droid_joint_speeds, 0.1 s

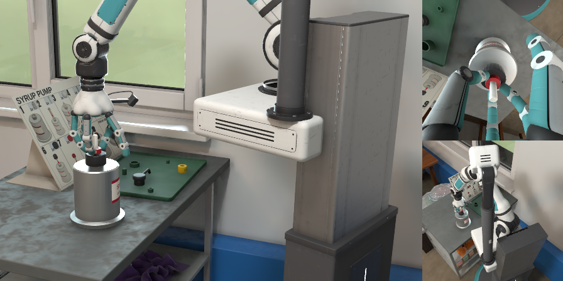R joints -24 33 112 0 34 -62, 506 199 198, 0 0 -100, 7 100 0, 26, tips 0 -23 147, 89 -29 145, 12 17 147, -11 15 147, -89 -29 146. Torso joints 822. Base. Camera -700 1194 692, 61 -74 -29, -76 -64 2

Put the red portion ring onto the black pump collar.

[0.00, 0.00, 0.00, 0.00, 0.00, 0.00, 0.76, 0.000, -0.023, -0.001, 0.090, -0.030, -0.050, 0.014, 0.022, -0.005, -0.012, 0.022, 0.000, -0.100, -0.040, -0.060, 0.000, 0.000, 0.000, 0.00]
